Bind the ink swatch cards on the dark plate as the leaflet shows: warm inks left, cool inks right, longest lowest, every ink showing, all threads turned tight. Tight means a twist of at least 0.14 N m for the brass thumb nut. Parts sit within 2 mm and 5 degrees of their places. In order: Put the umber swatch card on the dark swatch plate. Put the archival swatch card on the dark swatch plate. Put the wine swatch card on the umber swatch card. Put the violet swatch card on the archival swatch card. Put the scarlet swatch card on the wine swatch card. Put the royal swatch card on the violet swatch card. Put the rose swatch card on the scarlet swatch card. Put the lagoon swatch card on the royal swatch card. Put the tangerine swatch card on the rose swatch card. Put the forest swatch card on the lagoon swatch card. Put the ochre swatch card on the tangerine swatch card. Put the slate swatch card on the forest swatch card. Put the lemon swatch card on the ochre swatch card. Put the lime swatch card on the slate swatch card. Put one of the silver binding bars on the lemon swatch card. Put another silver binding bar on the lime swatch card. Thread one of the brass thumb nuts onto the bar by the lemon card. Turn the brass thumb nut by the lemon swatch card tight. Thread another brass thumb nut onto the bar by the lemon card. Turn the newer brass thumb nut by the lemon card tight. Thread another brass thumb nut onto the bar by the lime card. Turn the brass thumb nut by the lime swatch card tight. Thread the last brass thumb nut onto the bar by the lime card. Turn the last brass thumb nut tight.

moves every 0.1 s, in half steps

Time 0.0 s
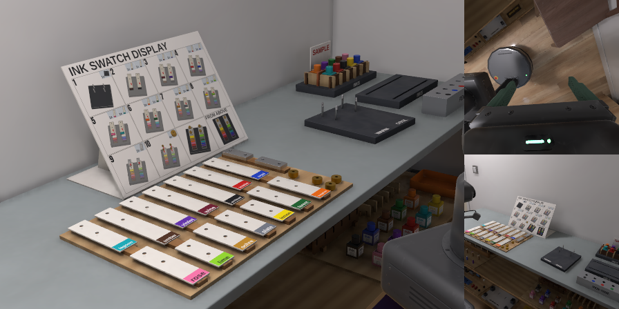C522 R672580516500600500590500543110e612474464

R498498500
B502498500
B507491501
B515482503
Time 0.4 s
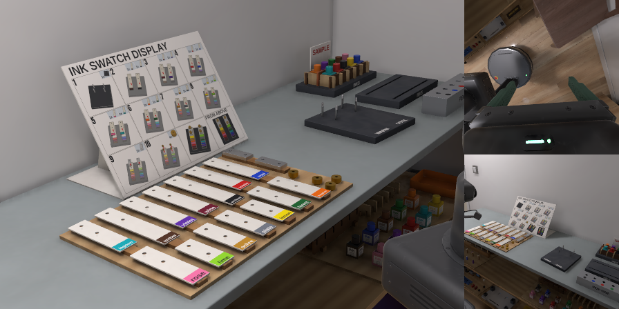C522 R672580517500600500590500543110e612474466

B523473504
B529466505
B534460506
B538455507
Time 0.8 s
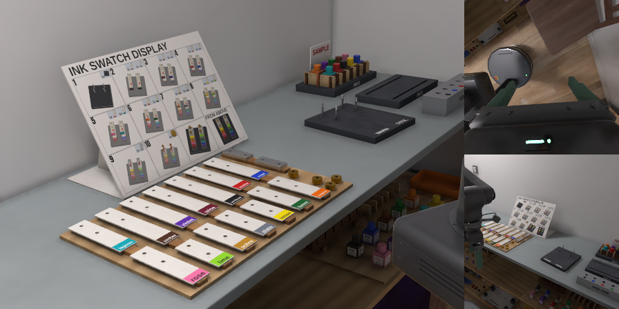C522 R680580538500600500590500544110e619474483

B541452507
B542450507
R498500500 B543450507
B542451507
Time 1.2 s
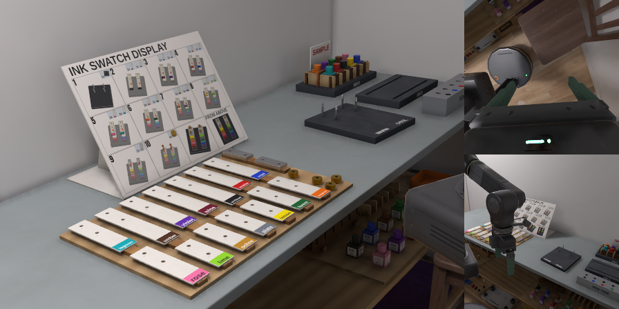C522 R689580566500600500589500546110e630474509

B539455507
B534460506
B529466505
B523472504
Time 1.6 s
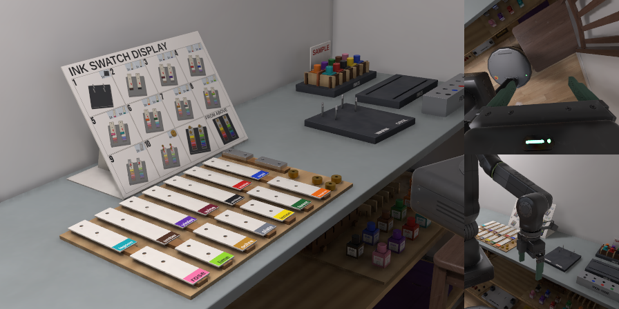C522 R695580588500600500588500548110e637474531

B516480503
B508490502
hold
hold
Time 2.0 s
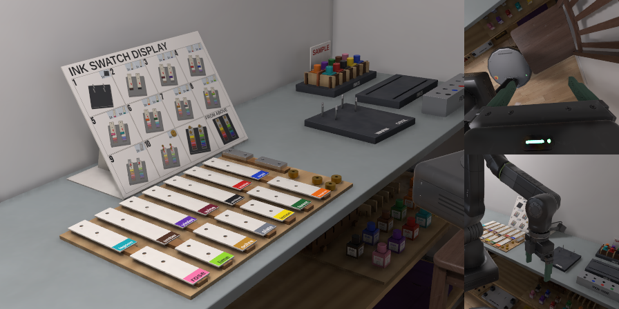C522 R697580592500600500588500548110e640474537

hold
hold
hold
hold
hold
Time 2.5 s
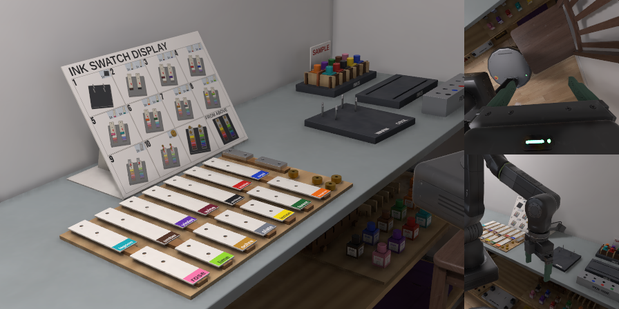C522 R697580592500600500588500548110e640474537

R493500497
R485502495
R463504489500498500500
R442508483500498500460
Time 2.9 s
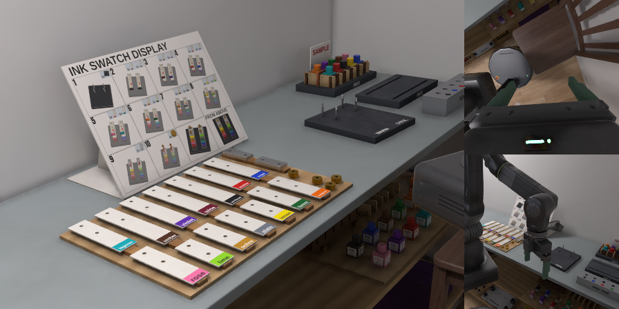C522 R692581591500600500587500549110e638473536

R419510476500496500460
R404514471500496500460
R396514468500496500500
R394514468500496500460
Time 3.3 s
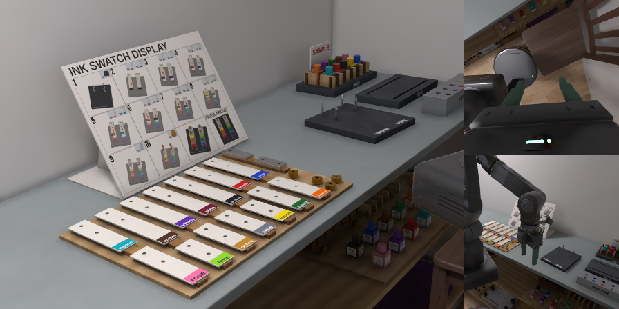C522 R671584585500600500586500551061e629470527

R394516468500494500476
R394516468
R396516468502496502500
R396516468502494502500
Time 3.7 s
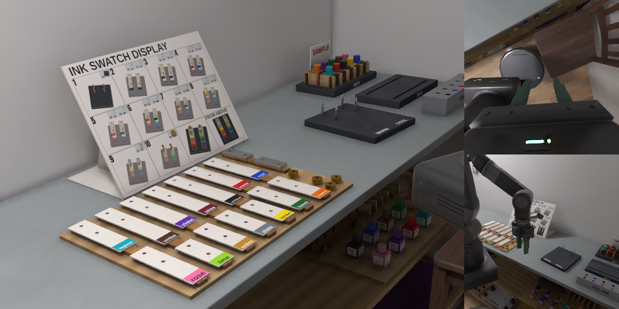C522 R648588578501600500584499554048e622469515

R394516470500494502500
R394514470
R394514470500496502500
R394516470500496502500
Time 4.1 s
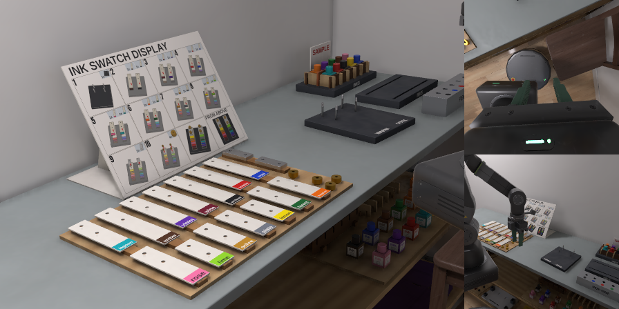C522 R626591572501600500582499557048e622469506

R394516470500496502500
R396516470500494502500
R396516470
R393516471499496504500
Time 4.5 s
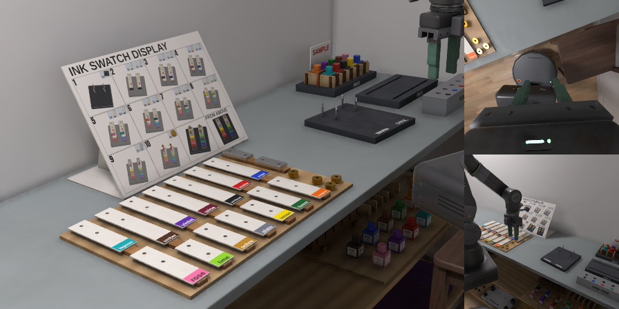C522 R603595565501600500580499560048e624469506

R392516469499494504500
R392516469
R394516470500496502500
R393516471500496502500
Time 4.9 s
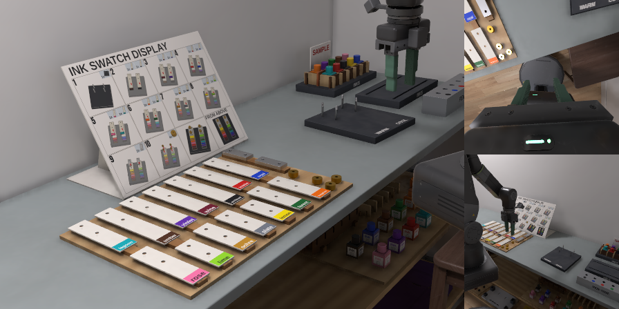C522 R581599559501600501578499563048e618469512

R391516471500494502500
R392516469
R394516470498496502500
R394516470498496502500
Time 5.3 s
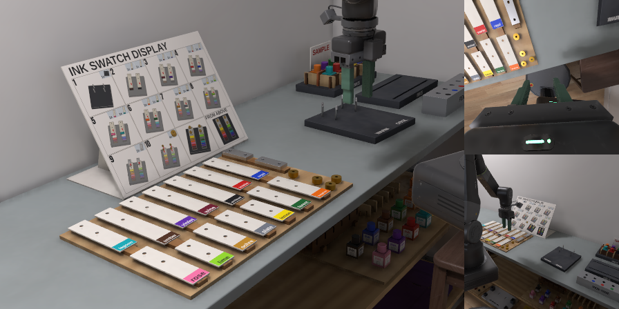C522 R558602552501600500576499565048e604470517

R393516471500494502500
R394516470500494502500
R394516470
R391516471498496502500
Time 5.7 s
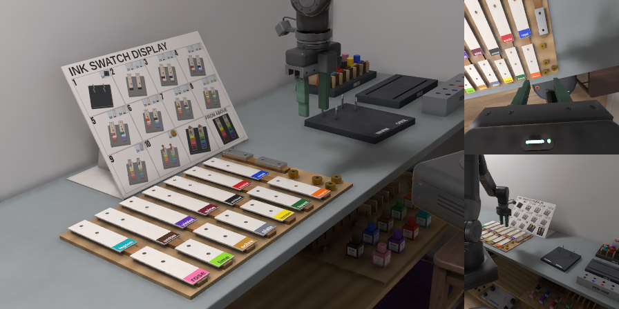C522 R535606546501600500574499568048e588474518

R391516471500494502500
R394516470500496502500
R396514470500496502500
R396514470500496502500
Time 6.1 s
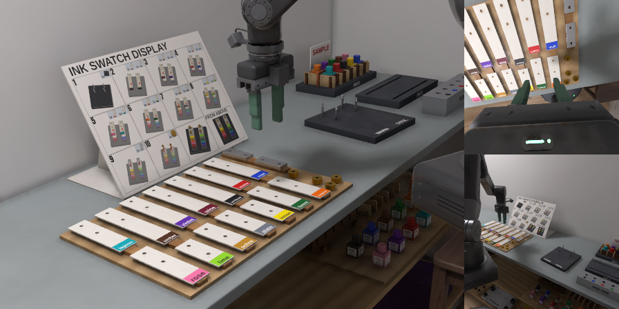C522 R512609539501600501571499570048e571481516

R398516470500494502500
R398516470
R398516470498496502500
R398514470498494502500
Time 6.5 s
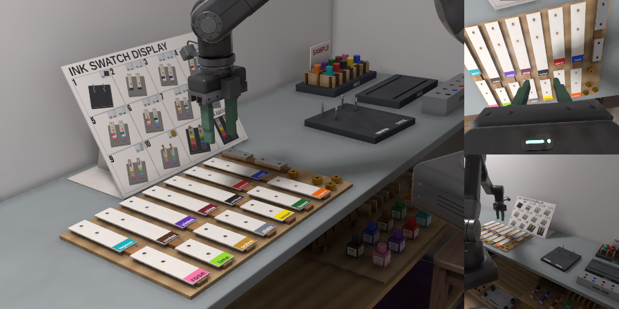C522 R490613533500600500569500573048e556490513

R398514470
R398514468500496500500
R398516468500496500500
R398516468500496502500
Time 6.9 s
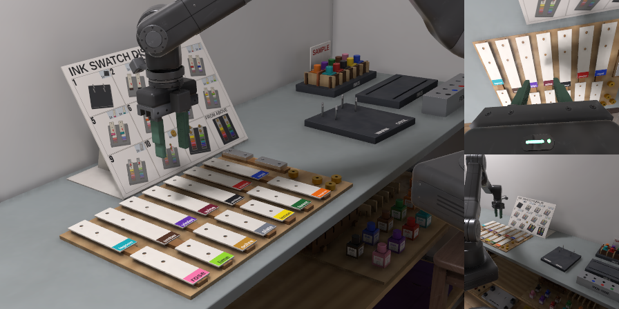C522 R470616527501600500567499575048e542503510

R398516470500494502500
R400516471
R412520473500496502500
R425524476500496502500
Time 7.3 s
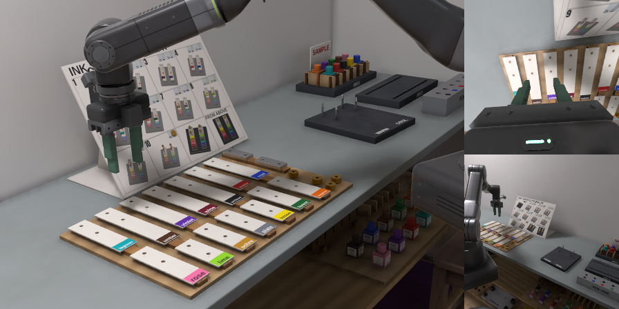C522 R446621520501600500564500577048e529519507

R448532484
R471538490
R491528496
R498514500
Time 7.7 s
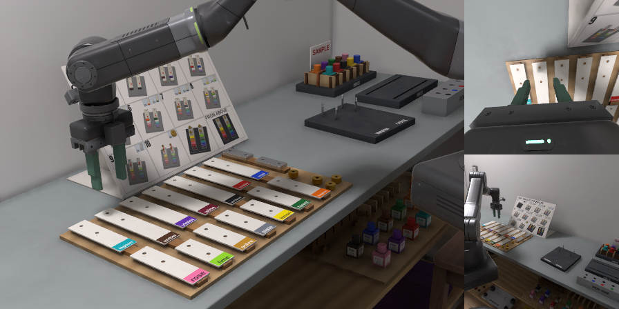C522 R440628518501600500563500578048e523530506

R502504500
hold
hold
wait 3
R504498499
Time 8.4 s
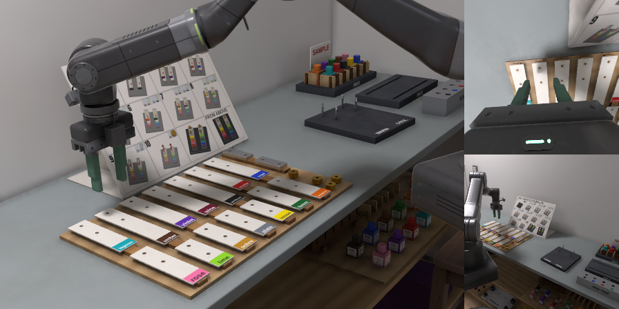C522 R440628518500600500563500578048e523530506

hold
R504496501
hold
hold
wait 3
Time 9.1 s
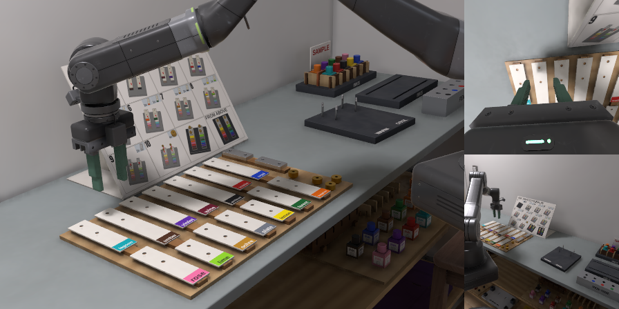C522 R440628518500600500563500578048e524530506

R502504498
R503510496
R505524493
R506536491
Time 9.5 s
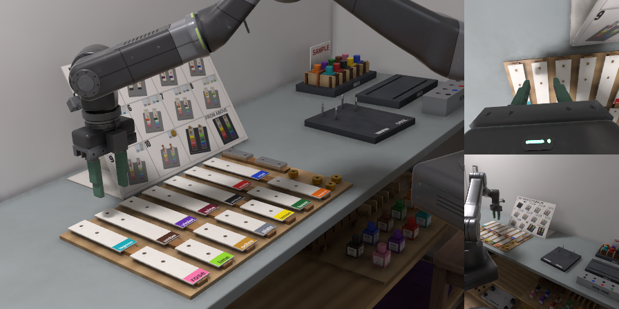C522 R441632517500600500563500578048e523531505

R506544491
R505546493
R505544497
R502538498
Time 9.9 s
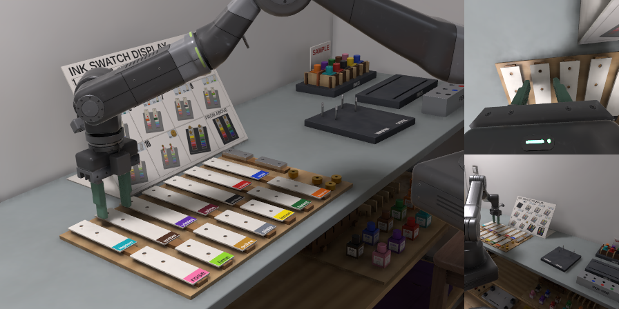C522 R441642516500600500563500578048e521536504

R502524498
R502512498
hold
R502500500502500500500
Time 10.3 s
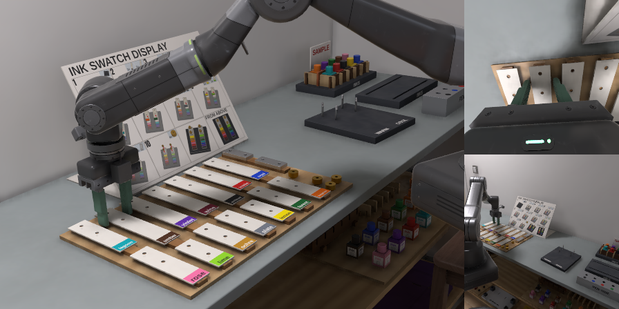C522 R441645516500600500563500578048e520538504

R502498500502500500460
R502498498500500500460
R502498500500500500460
R502498500
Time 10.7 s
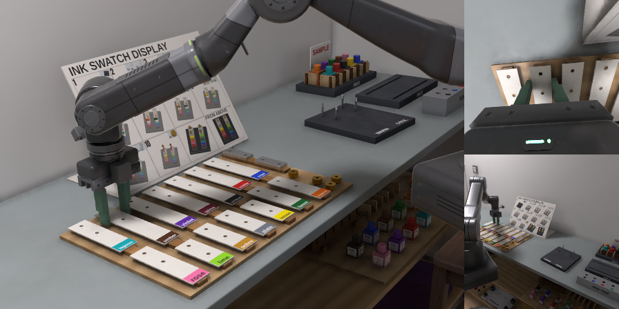C522 R441645516500600500563499578039e520539504

R502498500500500500460
hold
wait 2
R502488498
R502476500
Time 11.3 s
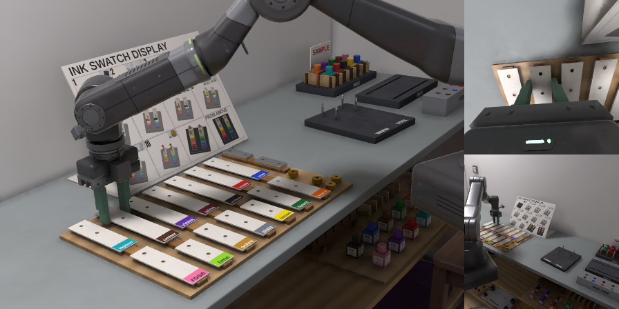C522 R441644516500600500563499578039e520538504

R506456503
R511438508
R526432523
R541440542
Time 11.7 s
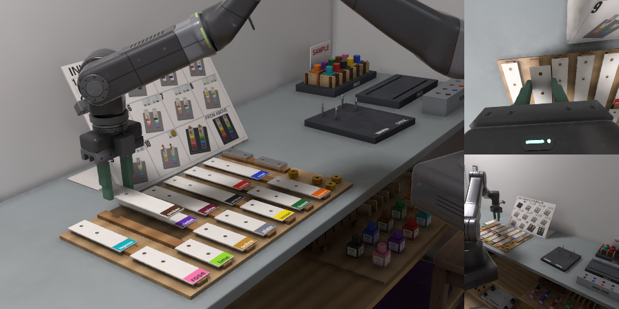C522 R445632520500600500563500578039e524529506

R557462562500502500500
R569484574
R574494581
R576496584500502500500
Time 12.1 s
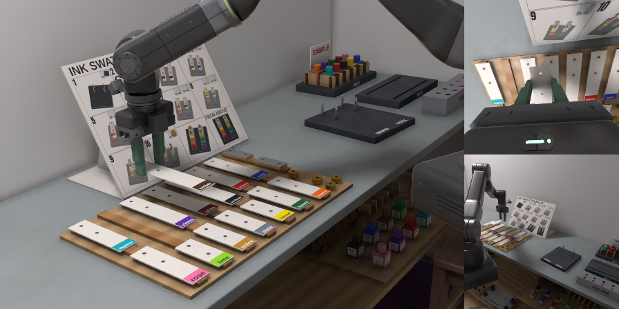C522 R459628536500600500564500577039e531517514

R578498584
R578498582
R576498582
R576498582500502498500
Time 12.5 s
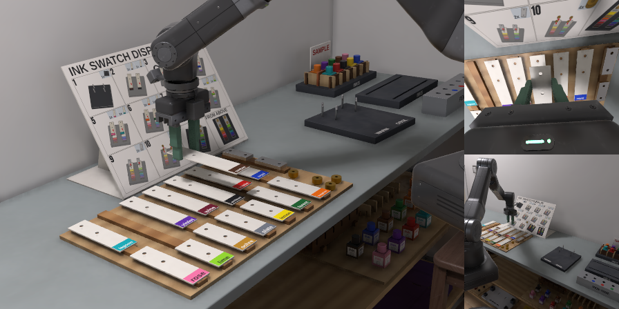C522 R475628554500600500565500576039e538509524

R578498582
R578498582500502500500
R576498582
R576498584502502500500
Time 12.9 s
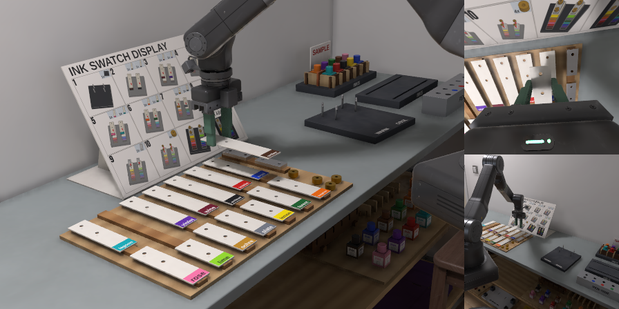C522 R492628572500600500566501576039e545504535

R576498584
R576496582500502500500
R578498582
R578498582500502498500
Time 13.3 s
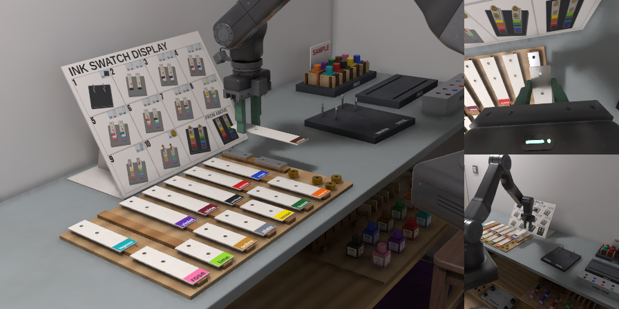C522 R508628590500600499566501575039e553501546

R576498582
R576496584502502500500
R578498584
R578498582
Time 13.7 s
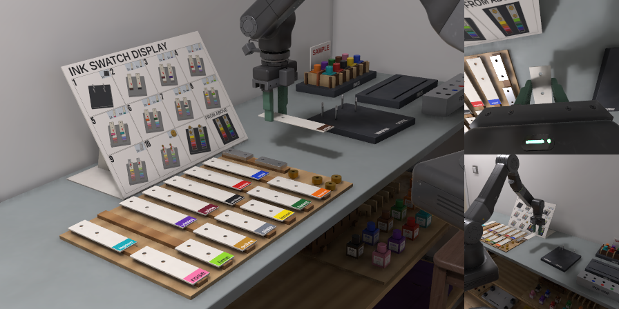C522 R525628608499600500567500574039e560500556

R576498582500502498500
R576498582
R576498582500502500500
R576498582
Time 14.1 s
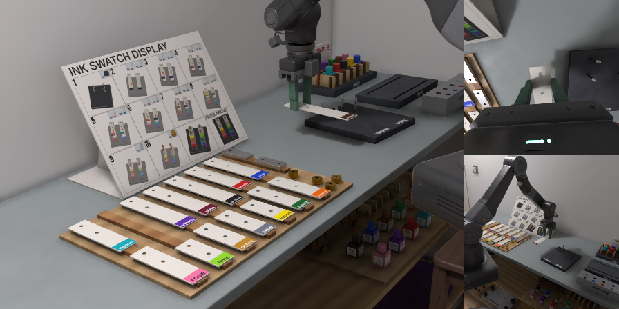C522 R541628626500600499568501573039e569502567

R576498582502502500500
R574500581
R569502574
R559508564500502498500
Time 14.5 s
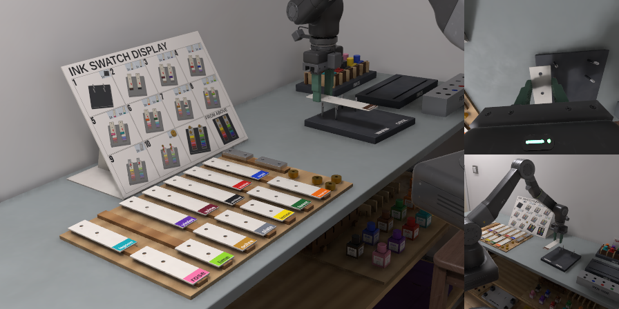C522 R556629643500600500569500573039e577505578

R541516542
R524522523
R510518510
R504510503
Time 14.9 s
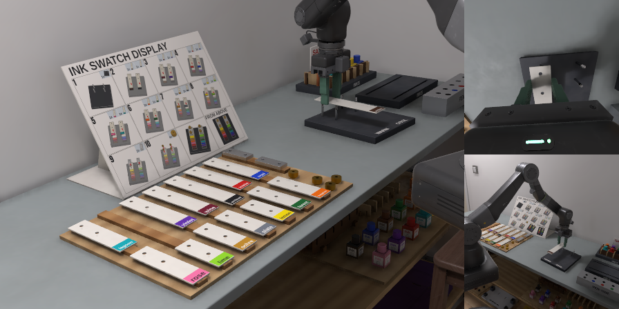C522 R561633648500600500569500572039e579510583

R500504498
hold
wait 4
R498498498
hold
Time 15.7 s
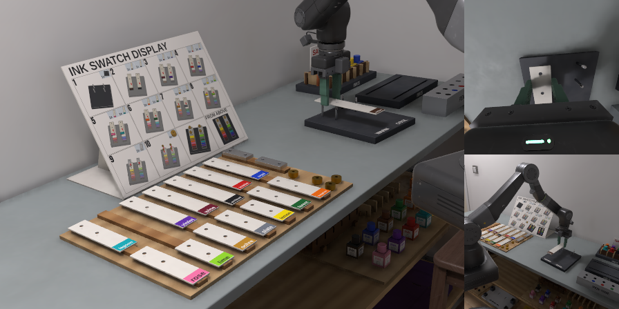C522 R561633648500600500569500572039e579510583

hold
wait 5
R500500500
R500502500
R500506500
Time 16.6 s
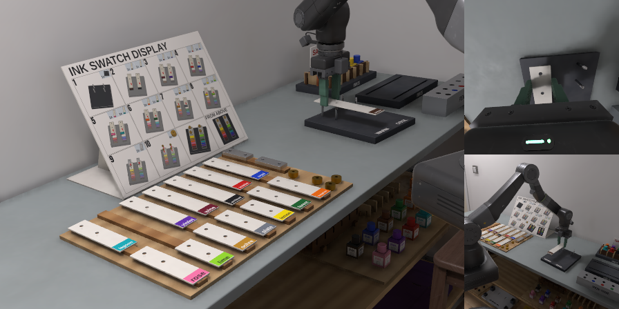C522 R560634648500600500569500572039e578510584

R500510500
R500512500
R502514498
R502514498
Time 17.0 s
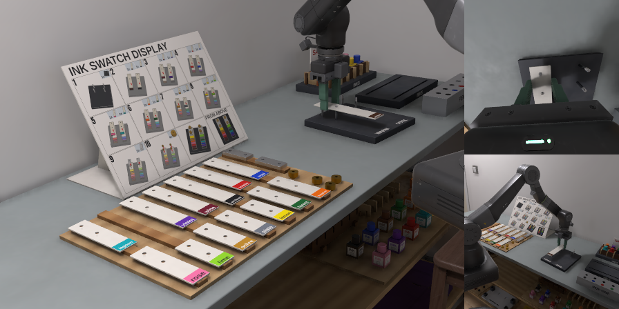C522 R561637648500600500569500572039e578512585

R500510498
hold
R496502499
hold
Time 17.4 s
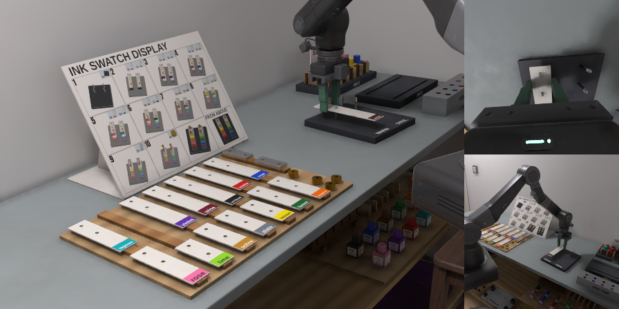C522 R560638648501600500569500572039e577513585

R498504498
R498504498
hold
R498500498500500502500
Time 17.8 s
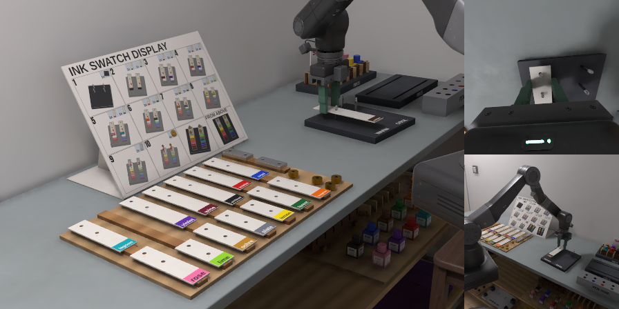C522 R560639648500600500569500572039e577513586

hold
hold
R500504498
R502510498500500500500
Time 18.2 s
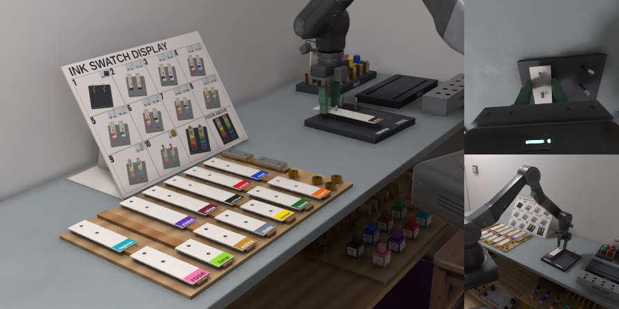C522 R560639648500600500570500572039e577514586

R502520498
R502522498
R500516498
R500508498500500500510
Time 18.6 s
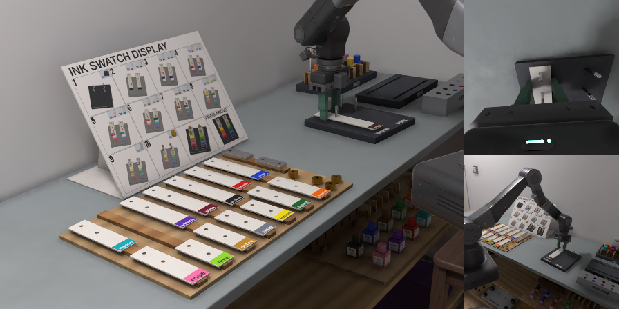C522 R560643648500600500570500572039e576516587

R500502498500500500508
hold
hold
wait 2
R500490498
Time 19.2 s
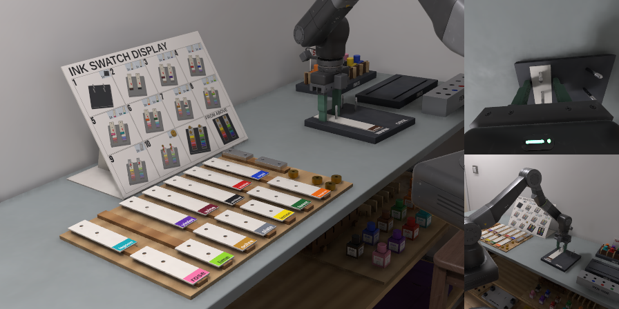C522 R560644648500600500570500572047e576517588

R500480498
R502460498
R500442498
R495438493
